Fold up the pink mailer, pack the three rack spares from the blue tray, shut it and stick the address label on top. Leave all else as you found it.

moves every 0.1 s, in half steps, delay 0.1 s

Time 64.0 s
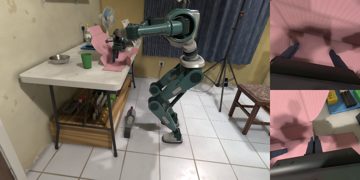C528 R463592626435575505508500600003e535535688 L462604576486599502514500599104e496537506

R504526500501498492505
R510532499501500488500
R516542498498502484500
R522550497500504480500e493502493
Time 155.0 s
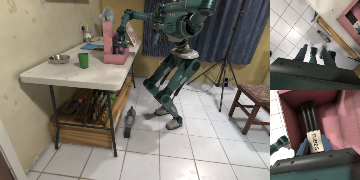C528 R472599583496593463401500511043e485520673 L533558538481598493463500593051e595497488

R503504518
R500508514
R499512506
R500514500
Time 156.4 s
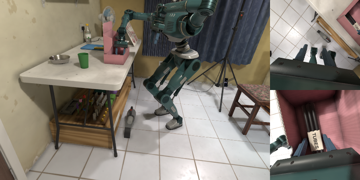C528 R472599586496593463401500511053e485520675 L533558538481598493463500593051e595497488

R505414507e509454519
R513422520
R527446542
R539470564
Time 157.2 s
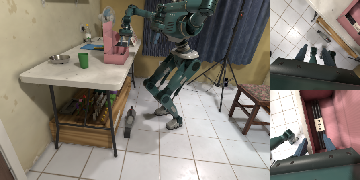C528 R483579606495593463401500512053e495510702 L533558538480598493463500593051e595497488

R515502605
R511502606
R510502608
R506504607
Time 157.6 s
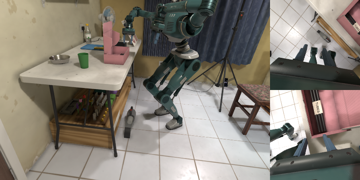C528 R487579628495592462401500511053e511517724 L533558538480598493463500593051e595497488

R487504593
R464504577500500500540
R435504559498502500540
R414504545498502500540
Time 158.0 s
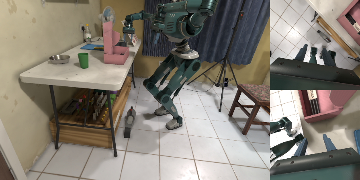C528 R482579647495592461401500511061e523524733 L533558538480598493463500593051e595497488

R400504535498502500540e475484484
R398504531496502501535e468478477
R398504533496504501500
R396502533496504503500
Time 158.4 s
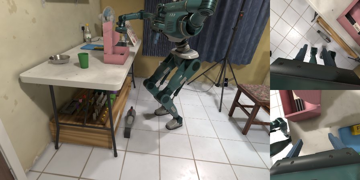C528 R462580654495591459401501513097e517520728 L533558538480598493463500593051e595497488

R398502531
R398504531496502503500
R398504531496504501500
R400504533496504501500
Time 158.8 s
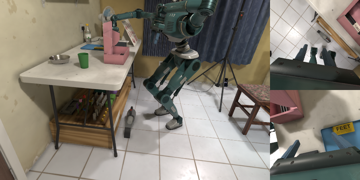C528 R442581660494590457401500514110e509519722 L533558538480598493463500593051e595497488

R402504531496502503500
R406504530496502503500
R423504523
R446504517498502500500
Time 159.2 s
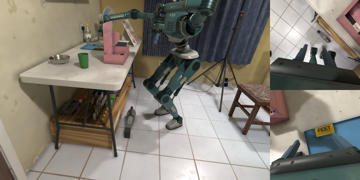C528 R419581668493589454401500516110e495522705 L533558538480598493463500593051e595497488

R471502509
R490502504500502502500
hold
hold
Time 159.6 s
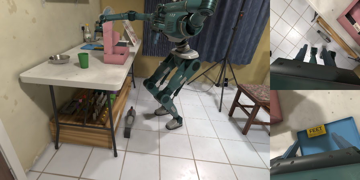C528 R414582669492588453401500517110e493523701 L533558538480598493463500593051e595497488

R494514489502498500500
R490532477
R488552463500494500500
R486562462500494500500
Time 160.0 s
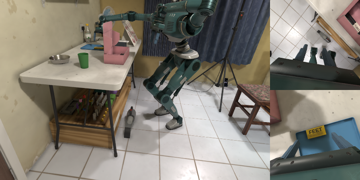C528 R413586666493588454401500515110e490527695 L533558538481598493463500593051e595497488

R488560463500496500500
R493548471500498500500
R497534482
R498524488
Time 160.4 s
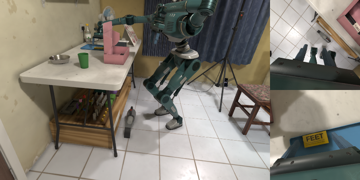C528 R411598659495588453401500512110e487534686 L533558538481598493463500593051e595497488

R499512494
hold
hold
R498500500500500500460
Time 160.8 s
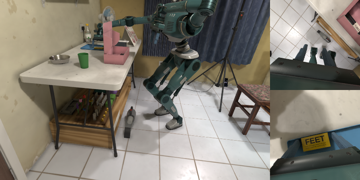C528 R410600658494588453401500512110e487535685 L533558538480598493463500593051e595497488

R498500500500500500460
R500500498500500500460
R500500500500500500460
R500500502500500500460
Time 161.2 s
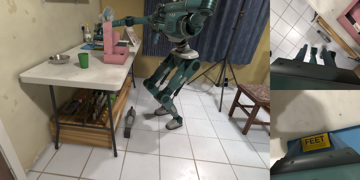C528 R410600658494588454401500512090e487536684 L533558538481598493463500593051e595497488

R500500500500500500490
R500498500500500500490
R500486500500500500490
R500470500e500476514
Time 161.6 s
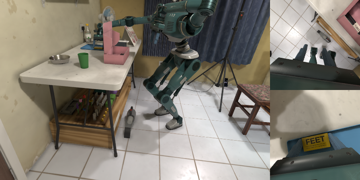C528 R410600658494588454401500512087e487535684 L533558538481598493463500593051e595497488

R500446500e504460522
R502430500e502452524
R502432500
R500448500
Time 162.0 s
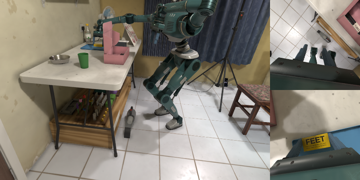C528 R410588658494588454401500512087e488526689 L533558538480598493463500593051e595496487

R500472500
hold
hold
hold
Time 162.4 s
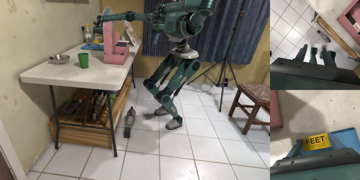C528 R410582658494588454401500512087e488524690 L533558538481598493463500593051e595496487

hold
R515498495502512498500
R533496492502524498500
R551492491504534497500
R561492490503538493500
